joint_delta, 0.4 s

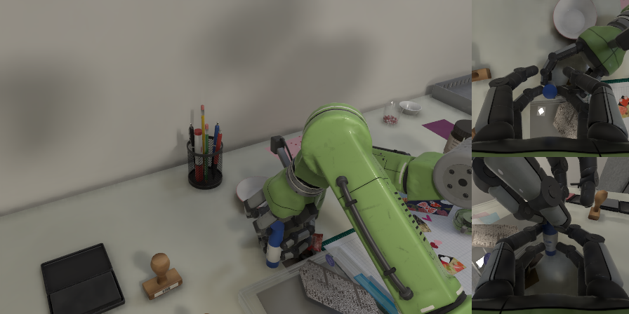R joints 34 -8 49 34 121 -136 29, 462 -185 42, 21 95 -24, 98 -21 1, 19, tips 19 -17 146, 18 18 146, -18 16 146, -18 -16 146. L joints -43 24 -2 101 143 118 -138, 474 -190 98, 29 -34 -90, -79 -61 -2, 37, tips 18 27 147, 18 -27 147, -18 -18 144, -18 17 145. Torso joints 653. Camera 422 312 566, 20 -80 -56, -96 -26 3

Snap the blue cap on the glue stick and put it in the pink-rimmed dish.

R500500500500499501500485t500517493i501473488m501473486r501524489 L500500501502498503498499t500500500i500500501m500493499r500508499
